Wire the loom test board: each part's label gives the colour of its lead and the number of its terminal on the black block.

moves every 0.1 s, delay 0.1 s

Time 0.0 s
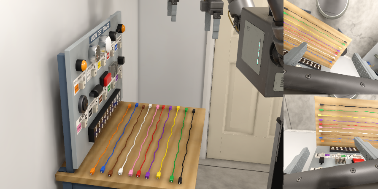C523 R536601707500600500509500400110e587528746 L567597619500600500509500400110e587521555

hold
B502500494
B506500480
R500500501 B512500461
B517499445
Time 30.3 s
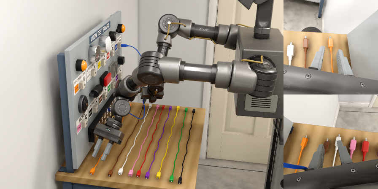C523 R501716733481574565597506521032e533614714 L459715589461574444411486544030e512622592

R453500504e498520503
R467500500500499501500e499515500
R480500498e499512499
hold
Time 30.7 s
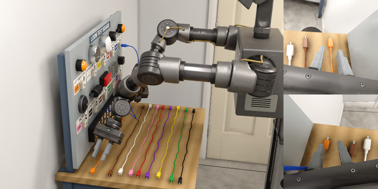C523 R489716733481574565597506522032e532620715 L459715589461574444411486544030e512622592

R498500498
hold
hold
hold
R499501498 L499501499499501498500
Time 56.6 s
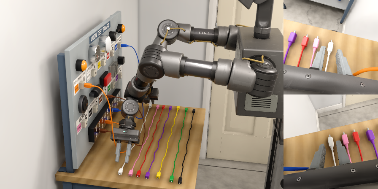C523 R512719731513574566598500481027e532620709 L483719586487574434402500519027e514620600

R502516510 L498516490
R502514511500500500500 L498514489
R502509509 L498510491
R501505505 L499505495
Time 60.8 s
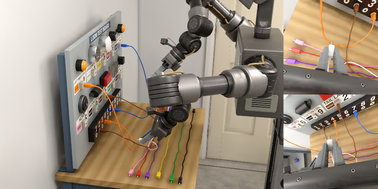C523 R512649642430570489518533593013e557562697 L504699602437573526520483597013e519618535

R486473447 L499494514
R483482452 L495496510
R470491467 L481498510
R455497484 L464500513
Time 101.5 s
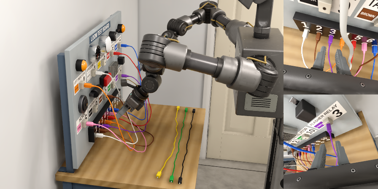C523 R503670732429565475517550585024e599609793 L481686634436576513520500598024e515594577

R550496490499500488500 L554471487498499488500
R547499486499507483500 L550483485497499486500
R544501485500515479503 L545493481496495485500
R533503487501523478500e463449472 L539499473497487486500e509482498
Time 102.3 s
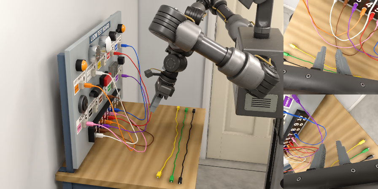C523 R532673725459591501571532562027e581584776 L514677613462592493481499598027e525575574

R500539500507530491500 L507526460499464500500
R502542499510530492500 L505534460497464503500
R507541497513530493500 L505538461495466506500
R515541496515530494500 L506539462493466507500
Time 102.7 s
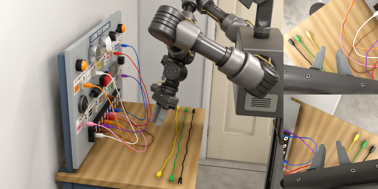C523 R533687725472593523592518535027e555586752 L516687599467591476442500581027e520583579

R521541495516529494500e446531424 L507538465492466507500e487538531
R525541495517528493500e456539429 L507538472491466507500
R525540494517526492500e466540431 L506538479489468507500e491542533
R524538495517522492500e475542439 L506538487488471505500e496541537
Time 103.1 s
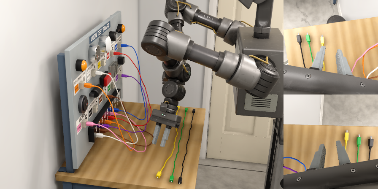C523 R541704723496586551600506499027e537600723 L519703586475584451411500546027e515600592

R521531495515516494500e483540452 L505533493489477504500e499536533
R513520497510509496500e491530472 L503522498492487503500e501527524
R506510499505504498500 L502511500495495502500e501516514
R502504500502501499500 L501504500
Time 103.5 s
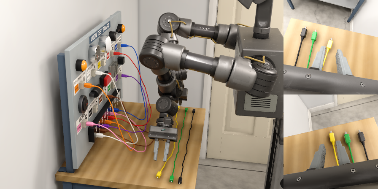C523 R548715722514575565598500479027e532613709 L520715583487575435402500520027e515611602

hold
hold
R500500501 L500501500500503500500
R500502503 L501502500500506500500
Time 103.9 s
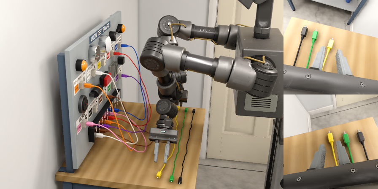C523 R548716722514574565598500480027e532613708 L520716583486574435402500521027e515612603

R501507506500499500500 L502505497500509500500
R502511509 L501509494500509500500
R503514512 L498514490500507500500
R503516515 L496516487
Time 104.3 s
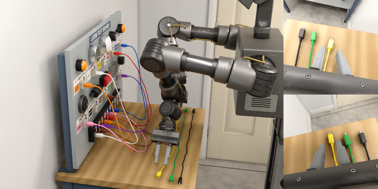C523 R549719725513574565598500480027e532617711 L521718582479574436405500531027e515616603

R503515513 L495515487e495516488
R503511510 L496513489e494514485
R502506506 L498509492e496511489
R501503503 L499505496e498505495
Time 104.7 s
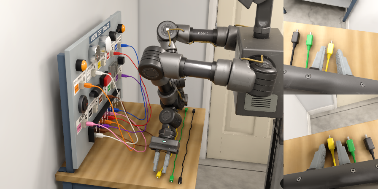C523 R550724729513574565598500480027e532621714 L519724577478574437405500532027e513622599

L500501499500500500500e499502497
hold
hold
R500501500500500500473 L500501499500500500473
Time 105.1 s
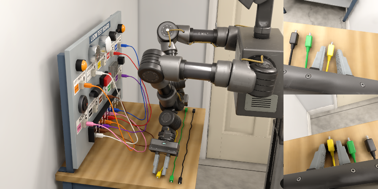C523 R550725730513574565598500481027e532621714 L519725576478574437405500532027e513622598

hold
hold
hold
hold
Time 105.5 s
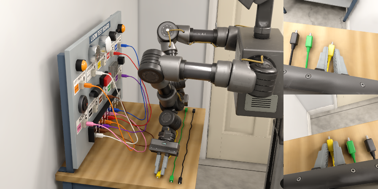C523 R550725730513574566598500481013e532621714 L519725576479574437405500532013e513622598

hold
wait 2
R499495499 L499495501
R498488497 L499488503
R495480493500499500500 L498480508502502500500
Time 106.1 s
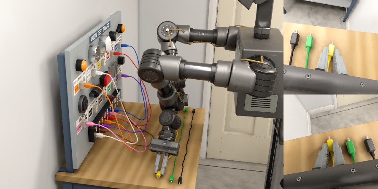C523 R549722729513575565598500481013e532619714 L519722577478574437405500532013e513620598

R491476488500495501500 L497475513504504499500
R483478479499486502500 L491472522508513499500
R475482470498476502500e501480465 L485470530512522499500
R471483462498468503500 L482464539516529498500
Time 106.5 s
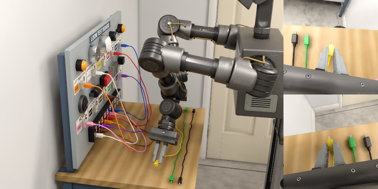C523 R543714722500576565600502498013e533611706 L515712585469580449412497548013e514607595

R471482458498465504500 L484457543517531497500
R474481457498465504500 L487450546516533497500e514443457
R478481458498465504500 L490446547515533496500
R483480458497464504500 L496442547514534496500
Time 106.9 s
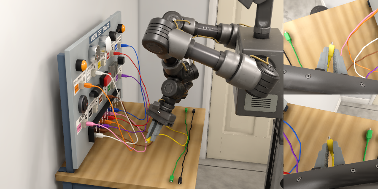C523 R533707704466576555589507545013e535604691 L510693603458590485441486579013e519585579

R487480458497464504500 L502441545513534496500
R490480457497464504500e512479471 L506441544511535498500
R491480458498464504500e514477471 L508441544509535499500
R492481461498465504500e510481484 L510440545508533502500
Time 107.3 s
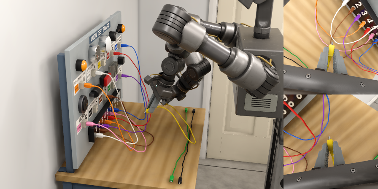C523 R528697685438575524550514585013e540596680 L512666623463590521489473596013e528573558

R492485466498467503500e502489507 L510440547508530504500
R487490476497474503500 L510445548506522506500
R478494487498483502500 L509451549505514507500e518475518
R460498500499492501500 L505464546503505509500
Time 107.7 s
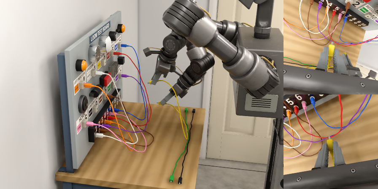C523 R523694676432573502522517596013e539593688 L515647639464586537516466593013e535564557

R444499509499497500500 L498476542503499511500
R434500516 L479488535503496512500
R430501518 L458496530503495512500
R433505517 L441500522503495512500e486514524
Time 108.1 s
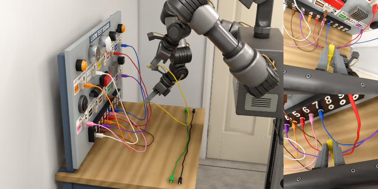C523 R499693680432573500519517597013e537599724 L508640655450578539519466592013e536560572

R443511515 L435501515503496510500e484518516
R463518514 L434500512502497508500e482521510
R483523512 L438500511501498505500e482522508
R496522509 L454500508e487517507
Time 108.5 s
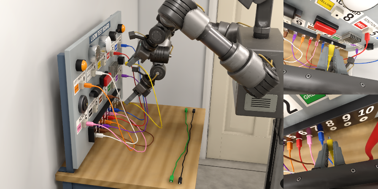C523 R482701686432573500519517597013e538608734 L479640661440571538518466592013e530568577

R500516507 L472500505e493510504
R501508503 L488500501
hold
hold
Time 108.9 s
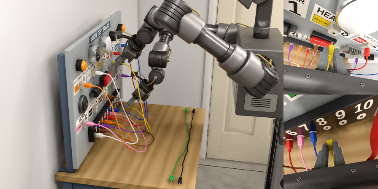C523 R482704687432573500519518597013e538612735 L475640662440570538518466592013e528571578

hold
hold
hold
hold
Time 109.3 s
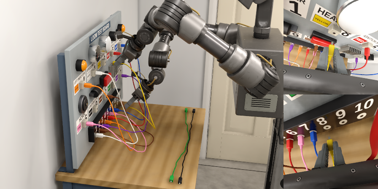C523 R482704687432573500519518597013e538612735 L475640662440570538518466592013e528571578

L500499500500500501500
hold
L500500500
hold
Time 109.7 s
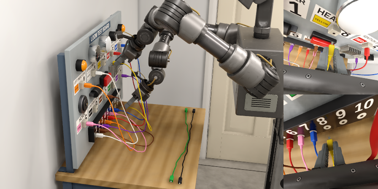C523 R482704687432573500519518597013e538612735 L475640662439570538519466592013e528570578

hold
hold
hold
hold
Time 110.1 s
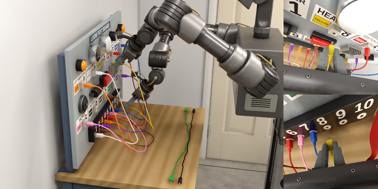C523 R482704687432573500519518597013e538612735 L475640662439570538519466592013e528571578

hold
hold
hold
hold
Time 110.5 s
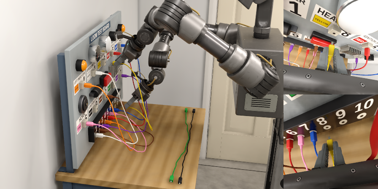C523 R482704687432573500519518597013e538612735 L475640662439570538519466592013e528571578

R499499500 L499500501
R496499500 L496500502
R490499502 L491500503
R485500503 L485500503
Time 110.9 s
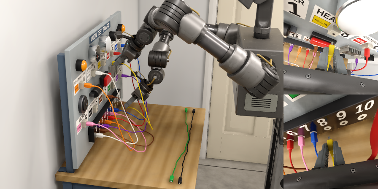C523 R481704687432573500519518597013e538612735 L473640662439570538519466592013e527571579

R481500504 L482500504
R480500504 L480500504
R481499504 L481500504
R481500504 L481500504
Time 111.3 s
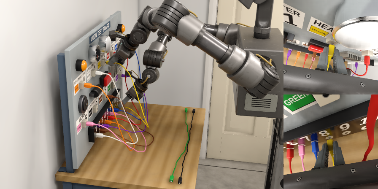C523 R475704688433574500519517597013e538613736 L467640663440571538519466592013e526574581

R480500504 L480501505
Re500505502 L481501505
R489500502 L488501503502499502500
R493500501e500507504 L493501502
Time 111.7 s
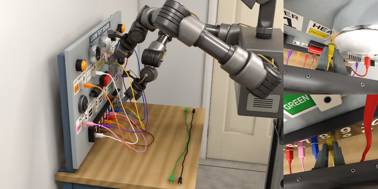C523 R474704689433575500519517597013e538615736 L466640663441571538519467592013e525575581

R498500500e501506505 L497501501
R502500499e501502503 L501501500
Re500501501 L502500500
hold
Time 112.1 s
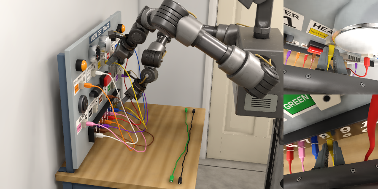C523 R474704689432573500519518597013e538616738 L466640663439570538519466592013e525574580

R502499500 L501500500
hold
hold
R501499500
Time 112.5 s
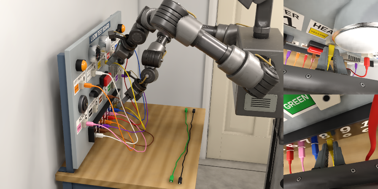C523 R474704689432573500519518597013e538616738 L466640663439570538519466592013e525574580

hold
hold
hold
R501499500
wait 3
R501499500500500500511 L502500500500500500511
hold
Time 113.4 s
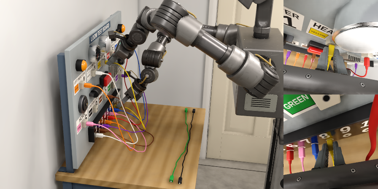C523 R474704689432573500519518597013e538616738 L466640663439570538519466592013e525574580

hold
hold
R502498500 L502498499
R508493500 L508495496
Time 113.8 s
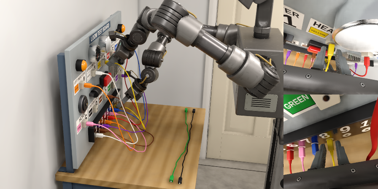C523 R474703689432573500519518597024e538616738 L467640663439570538519466592024e526574580

R517484499 L518490492
R530469499 L538484487
R540458498 L554482482
R548454497500500498500e511454499 L562484481e524471485
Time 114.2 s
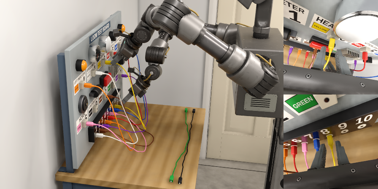C523 R482695689432573500519518597024e541607740 L477636660439570538519465592024e530567574

R553457496500500496500e513450495 L561489481e525471489
R557464495499499493500e514452492 L556495480e524475491
R559472495499499491500e515456491 L551499475499499499500e523478490
R555484498498500489500e514466495 L546501463498495498500e527477487
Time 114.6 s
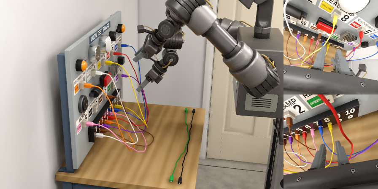C523 R507678687437578498519518597024e546588738 L503632651439569538518466592024e540557570

R549494504498503488503 L538501451497489497500e531475488
R542499516498512486500 L520502443495478496500e531476496
R535500529498521485500 L503505440493469496500e526480508
R523501538498529486500 L492514441492465495500e514490518
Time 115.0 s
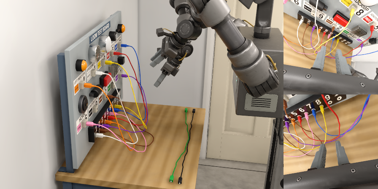C523 R524676692452587503535516592027e552579739 L513633629434573518492470595024e551548568

R514502543498534488500 L488525442492463494500e500498524
R509501544498536490500 L486538442492463494500e485510529
R509501542499535492500 L487548443492464495500e480515536
R509501537502533495500 L490554446492466495500e475522538
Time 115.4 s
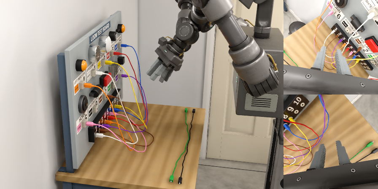C523 R528676707468593517571512569027e557577745 L509644610439578483451480585024e548550578

R512502531504532497500 L495555449492467496500e467531533
R518506521506532498500 L504557452493468496500e461541527
R525514511507532498500e485496467 L513560455493468496500e460547524
R532524501509532498500e475505453 L524560463493469496500e463551524
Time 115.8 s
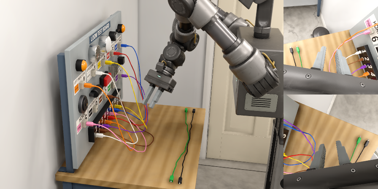C523 R534678719483593533595506532027e554576739 L508666590459578452418491557024e534565589

R538533495511532497500e467520448 L534560470494471496500e465556523
R542540492512529497500 L540559479495477497500e470557522
R542542491512523497500 L541558486497485498500e475559522
R543544491511515497500 L543558490498492498500e478564521
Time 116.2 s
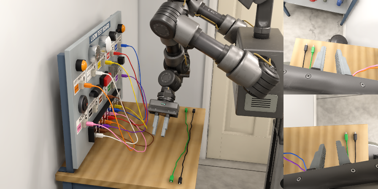C523 R549692717503586550600501491027e541588718 L522690579483575436403499524024e521588598

R542544491510508497500 L543554492e483568520
R538544492510503498500 L539547493
R529540493509501498500 L529537494
R516528496506500498500 L516523497
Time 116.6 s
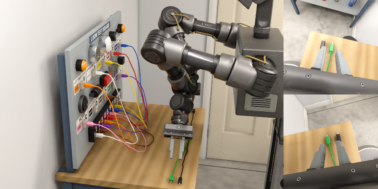C523 R565710714512578562598500481027e532612700 L538711576487574434402500520024e516613606

R506516499504500499500 L507511499
R501506500
hold
L500500500
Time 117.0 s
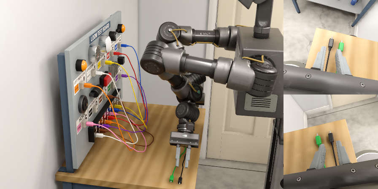C523 R568716713513574566598500481027e532619696 L541715575487574434402500520024e516616607

hold
hold
R500501502 L500501500
R501502503 L500503498
